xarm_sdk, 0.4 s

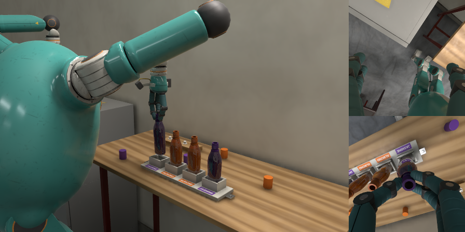R 354 -147 202, 0 0 -100, 34 94 0, 10, tips 0 -13 145, 12 14 147, -12 13 147. L 258 429 296, -1 0 -100, 49 -87 0, 126, tips 0 75 145, 12 -74 147, -12 -74 147. Base. Camera -402 -961 501, 69 67 -26, 70 -72 0
right.set_servo_cartesian([354.2, -146.7, 202.4, 180.0, 0.0, 160.0])
right.set_gripper_position(65)
right.move_thumb(0.0, -13.4, 145.2)
right.move_index(11.5, 13.8, 146.8)
right.move_middle(-11.5, 12.9, 146.6)
left.set_servo_cartesian([258.1, 429.5, 296.4, -179.7, 0.4, 29.6])
left.set_gripper_position(850)
left.move_thumb(0.0, 75.1, 145.4)
left.move_index(11.5, -74.0, 146.6)
left.move_middle(-11.5, -74.0, 146.6)
base.move(0.0, 0.0, 0.0)

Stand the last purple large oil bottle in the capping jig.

right.set_servo_cartesian([353.7, -142.2, 183.8, 179.9, -0.1, 160.1])
right.set_gripper_position(0)
right.move_thumb(0.0, -3.3, 141.0)
right.move_index(11.5, 4.0, 143.0)
right.move_middle(-11.5, 5.7, 143.7)
left.set_servo_cartesian([258.1, 429.4, 296.5, -179.7, 0.4, 29.6])
base.move(-0.1, -0.1, 0.0)
